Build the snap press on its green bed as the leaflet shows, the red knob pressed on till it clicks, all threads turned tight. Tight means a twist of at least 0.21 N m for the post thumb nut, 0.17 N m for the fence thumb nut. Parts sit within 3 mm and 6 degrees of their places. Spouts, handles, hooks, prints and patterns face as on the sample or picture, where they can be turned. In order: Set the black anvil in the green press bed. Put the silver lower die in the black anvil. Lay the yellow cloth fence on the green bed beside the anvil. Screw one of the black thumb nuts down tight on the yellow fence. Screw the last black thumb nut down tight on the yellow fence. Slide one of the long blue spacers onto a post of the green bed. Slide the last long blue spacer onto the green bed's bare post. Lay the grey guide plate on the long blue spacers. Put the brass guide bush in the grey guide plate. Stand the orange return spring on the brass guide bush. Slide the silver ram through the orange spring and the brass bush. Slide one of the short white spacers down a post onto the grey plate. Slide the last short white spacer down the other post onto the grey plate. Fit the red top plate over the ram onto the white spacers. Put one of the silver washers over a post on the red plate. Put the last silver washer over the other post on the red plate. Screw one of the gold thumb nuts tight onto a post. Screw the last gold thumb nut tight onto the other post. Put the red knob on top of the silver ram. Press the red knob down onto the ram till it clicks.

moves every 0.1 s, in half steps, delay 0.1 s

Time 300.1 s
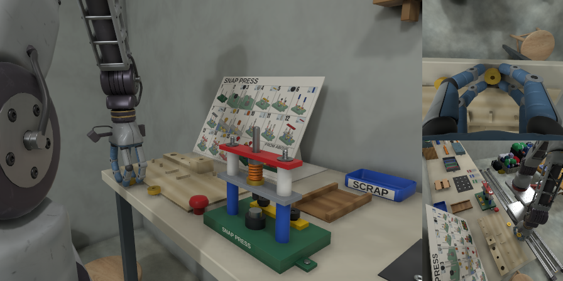C513 R445569435500600500437500577024t519479646i518520646m482520646r482480646e446431376

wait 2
Rt500503500i500497500m500497500r500503500
Rt500505500i500495500m500495500r500504500
Rt500505500r500504500
Rt500505500i500495500m500495500r500504500
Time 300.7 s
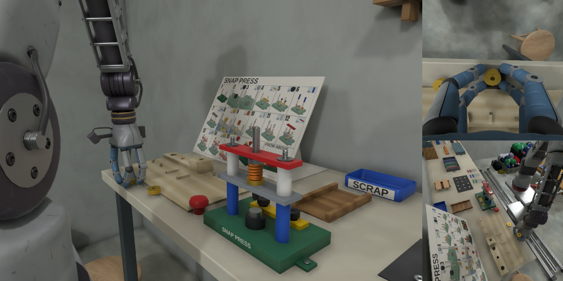C513 R445569435500600500437500577022t519481647i518519647m482518647r482481646e446432376

Rt500505500i500495500m500495500r500504500
Rt500505500i500495500m500495500r500504500
Rt500503500i500495500m500495500r500505500
Rt500499500i500495500m500501500r500505500
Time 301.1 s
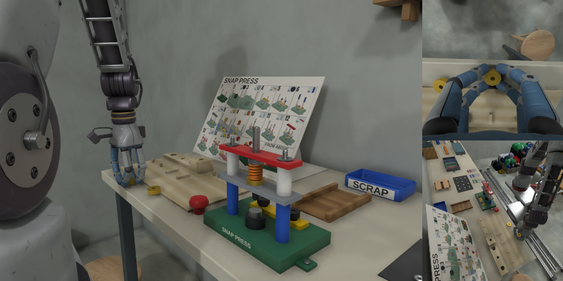C513 R445569435500600500437500577010t519487647i518513647m482514647r482486646e446432376

Ri500495500r500505500
Rt500505498i500495498m500494498r500504498
Rt500512496i500487494m500484494r500512494
Rt500517492i500479488m500476488r500520489
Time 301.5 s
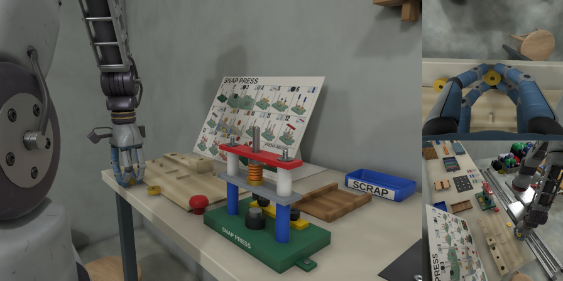C513 R445569435500600500437500577007t519487647i518510647m482514647r482489647e446432376

Rt500516492i500477487m500476487r500522488
Rt499514493m500479489r500522489
Ri500480489
hold
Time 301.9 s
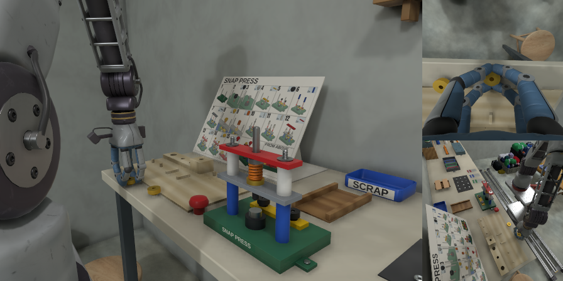C513 R445569435500600500437500577000t520494644i518506645m482505644r482491645e446432376

hold
R504486497
R510470490
R526452475500496500500
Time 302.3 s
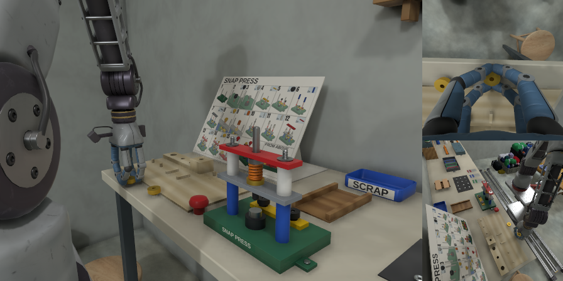C513 R445569435500600500437500577000t520494644i518506645m482505644r482491645e446431376

R541446460500492500500
R557440444500486500500
R569442436500482500500
R574444429500474500500
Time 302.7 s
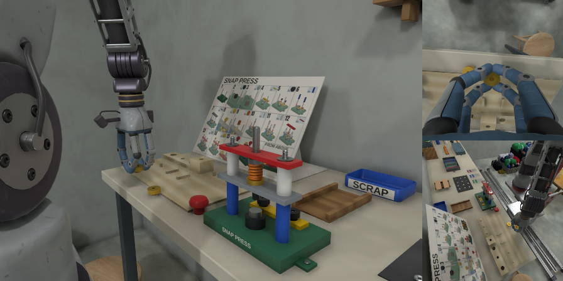C513 R454557426500600500431500573000t520494644i518506645m482505644r482491645e449424365

R575446426500466500500
R575448426498462500500
R576448428498460498500
R575448426498458498500
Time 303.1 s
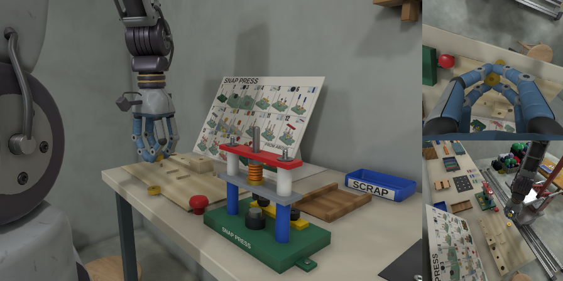C513 R470546411499600500417499555000t520494644i518506645m482505644r482491645e455416348

R575446426500458498500
R575448426500458500500
R573448427500460500500
R576448428500460500500
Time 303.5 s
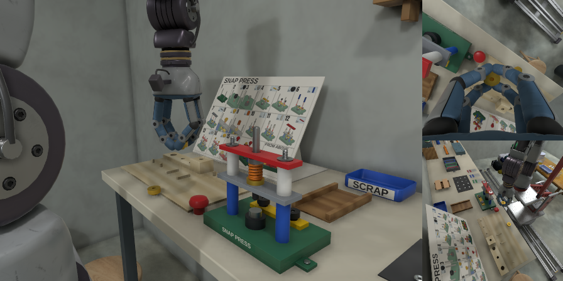C513 R485535396499600501404499529000t520494644i518506645m482505644r482491645e456411332

R576446428498458498500
R576446428498458498500
R576446428498458498500
R578448428500460498500
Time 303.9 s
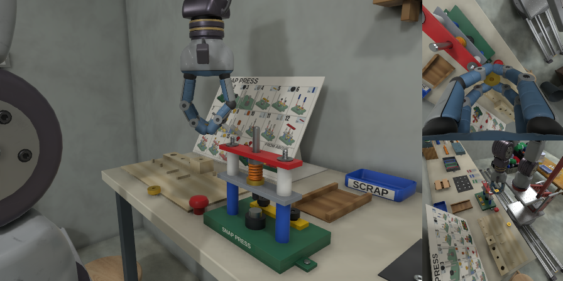C513 R500525382499600501400499501000t520494644i518506645m482505644r482492645e454409320

R578448428500464498500
R577452426498470500500
R576462428498476500500
R569488434498482498500
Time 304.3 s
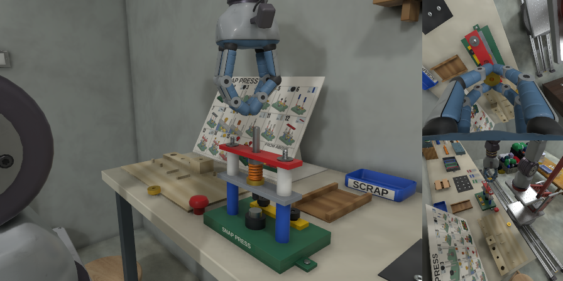C513 R515515367498600500403499477000t520494644i518506645m482505644r482492645e451408313

R558512444500490498500
R541542461
R524556477498498500500
R511552492498498498500
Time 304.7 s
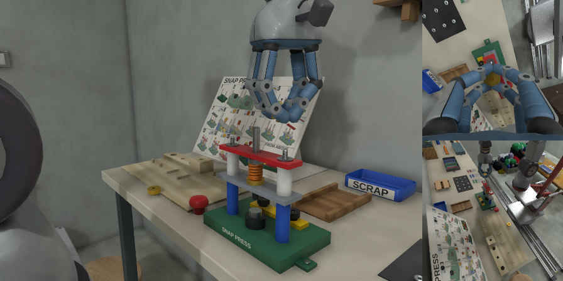C513 R525519357499600501404499471000t520494644i518506645m482505644r482491645e455408314

R506534497
R500516500
hold
hold
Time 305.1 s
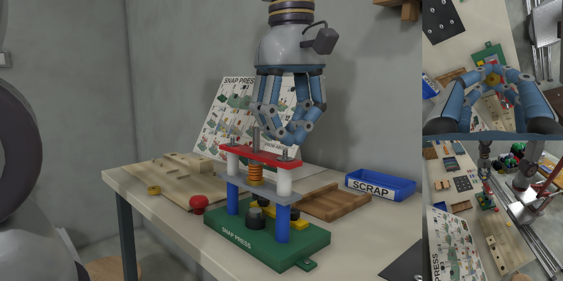C513 R526525356499600500404499470000t520494644i518506645m482505644r482491645e459409316

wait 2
R500500500
R500504500
R500508500
R498510500
R498508500
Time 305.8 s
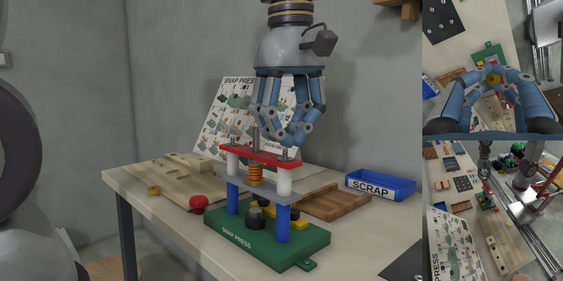C513 R526526356499600500404499470000t520494644i518506645m482505644r482491645e459409317

R498510500
R500512500
R500512500
R500512500
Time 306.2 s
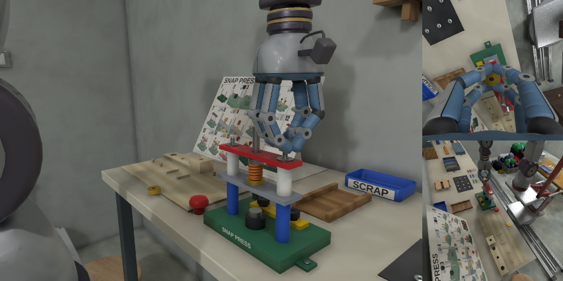C513 R526528356499600500404499470000t520494644i518506645m482505644r482492645e460409317

R500512500
R500510500
hold
hold
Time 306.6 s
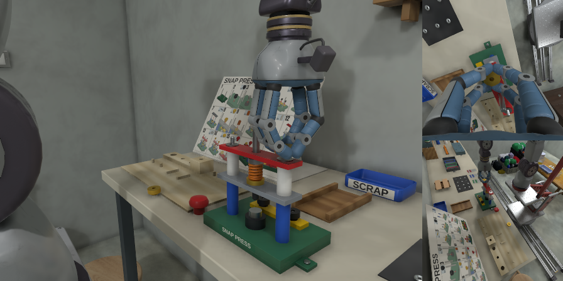C513 R526530356500600500404500470000t520495644i518506645m482504644r482493645e461409318

R502506502500530500500
R502506502500562500500
R503506504500594500500
R503506504500612500500i500481490m500483491r500519491
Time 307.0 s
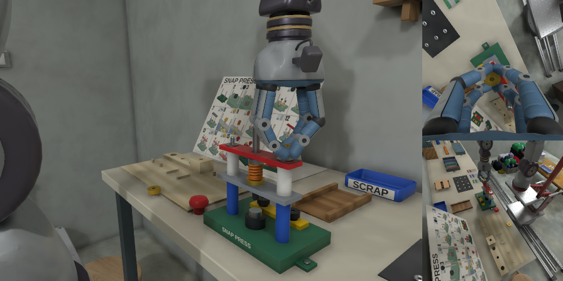C513 R526530356500600500401500489000t520495644i518506645m482505644r482493645e462409318

R503506504500622500500
R503504504500626500500
R503504504500626500500
R505506503500626500500
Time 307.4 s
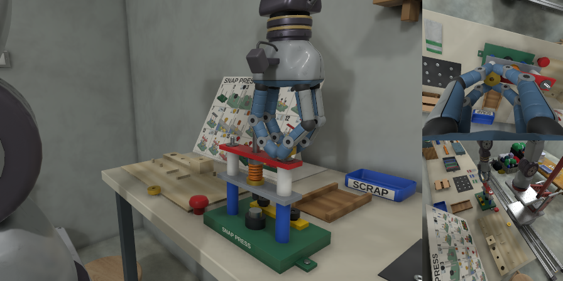C513 R526530356500600500430500572000t520495644i518506645m482504644r482493645e462409318

R505506503500626500500
R504504501500626500500
R504504501500626500500
R504504501500626500500
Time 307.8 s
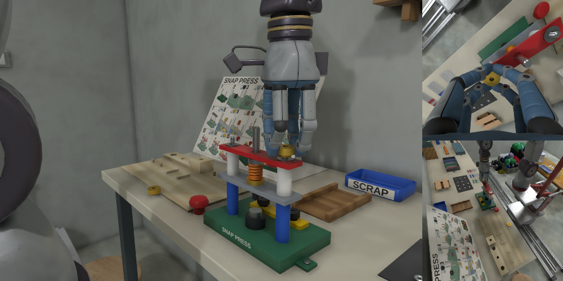C513 R526530356500600500509500600000t520495644i518506645m482504644r482493645e462409318

R504504501500626500500
R504504499500626500500
R504504499500626500500
R502504500500626500500
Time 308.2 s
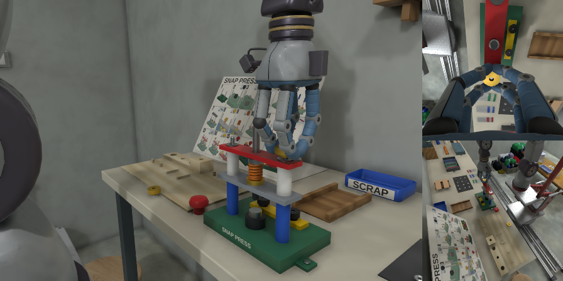C513 R527530356500600500581500558000t520495644i518506645m482504644r482492645e462409318

R502504500500626500500
R502504500500626500500
R502504500500626500500
R500504500500626498500
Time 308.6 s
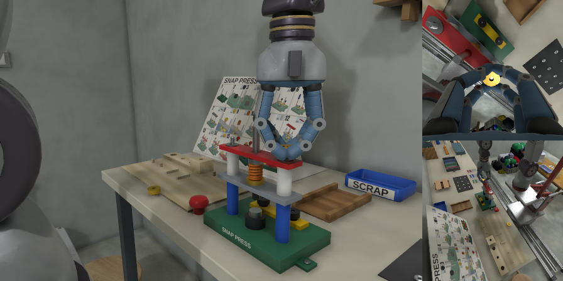C513 R527530356499600500597501476000t520495644i518506644m482504644r482492645e462409318

R500504500500626498500
R500504500500626500500
R500504500500626500500
R500504502500626500500
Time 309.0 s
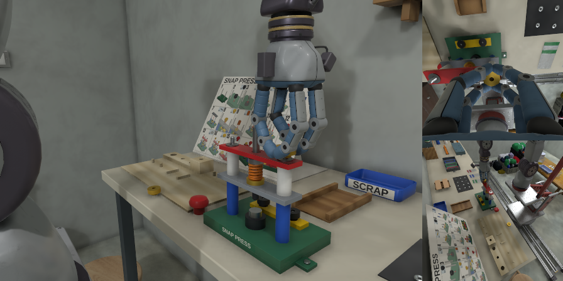C513 R526530356500600500554500416000t520495644i518506645m482504644r482492645e462409318

R500504502500624500500
R500504502500626500500
R500504502498626500500
R501504504498618500500
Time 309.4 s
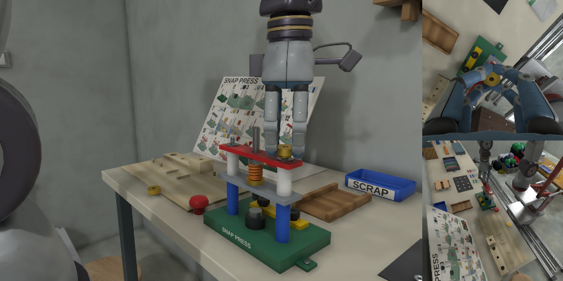C513 R526530356500600500462500408000t520495644i518506645m482504644r482493645e461409318

R500504502500578500500
hold
R502504502500508500500
hold
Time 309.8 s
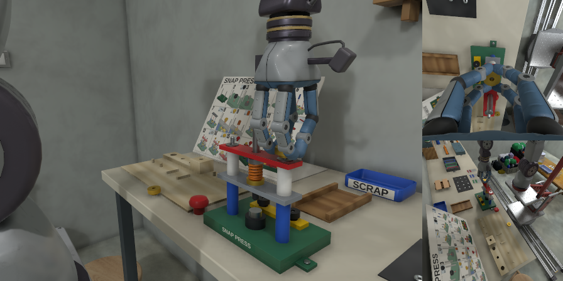C513 R526530356500600500425500433000t520495644i518506645m482504644r482493645e461409318

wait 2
R502502502500498500500t499509496i500483492m500485493r500516492
R504502501t499500499i500495497m500497498r500505497
R504500501500498500500t499489502i500508501m500510502r500493501
R504500501500492500500t499486502i500512501m500514502r500488501
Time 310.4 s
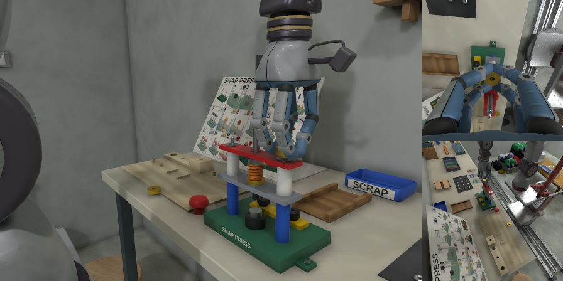C513 R526530356500600500425500433000t520495644i518507645m482505645r482493645e461409318

R502492502500470500500t499486503i500512502m500514502r500487502
R500484500500442500500t499493501i500510501m500513501r500490501
R500484500500414500500t499498501i500504501m500507501r500497501
R500494500500394500500t499501500i500500501m500501500
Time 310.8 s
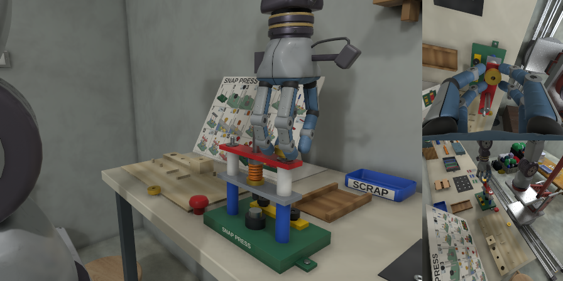C513 R526529356499600500435500424021t519481647i518518646m482518646r482482646e461409317

R500500500500382500500i500498500m500497500
R500500500500380500500r500501500
R500500500500380500500
R500500500502380500500
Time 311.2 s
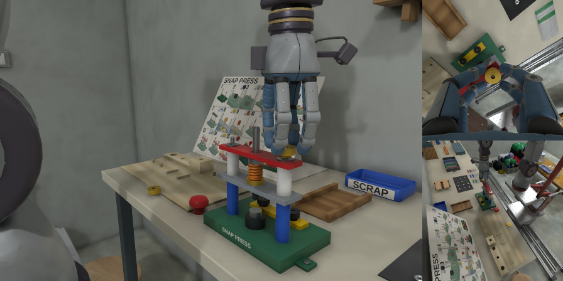C513 R526528356500600500503500400023t518481647i518520647m482521647r482480647e461409317

R500500500502380500500
R500500500500380500500
R500500500500380500500
R500500500500380500500
